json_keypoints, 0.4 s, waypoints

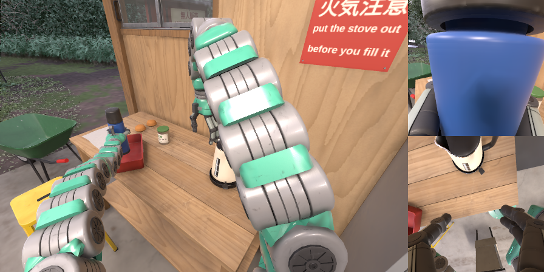R 560 -299 363, 0 0 -100, -97 -26 0, 88, tips 0 -53 145, 12 52 146, -12 52 147. L 1047 -4 216, 98 -21 0, -21 -98 0, 21, tips 0 26 143, 12 -12 144, -12 -12 144. Camera 31 -40 715, 77 -38 -52, -44 -90 0
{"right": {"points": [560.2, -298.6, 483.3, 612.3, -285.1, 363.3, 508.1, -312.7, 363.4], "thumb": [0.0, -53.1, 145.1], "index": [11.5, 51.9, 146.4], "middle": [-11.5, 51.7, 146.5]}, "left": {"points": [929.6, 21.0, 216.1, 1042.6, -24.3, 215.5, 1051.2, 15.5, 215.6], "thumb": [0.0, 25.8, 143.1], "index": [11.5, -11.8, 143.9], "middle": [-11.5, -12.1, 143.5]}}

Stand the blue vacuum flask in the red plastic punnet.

{"right": {"points": [560.1, -298.7, 483.4, 612.5, -285.1, 363.4, 507.7, -312.8, 363.4], "thumb": [0.0, -53.8, 145.1], "index": [11.5, 52.2, 146.4], "middle": [-11.5, 52.4, 146.3]}, "left": {"points": [929.6, 20.9, 205.9, 1044.2, -16.8, 204.3, 1049.6, 8.0, 204.4], "thumb": [0.0, 7.3, 137.3], "index": [11.5, -2.9, 141.8], "middle": [-11.5, -2.6, 141.1]}}
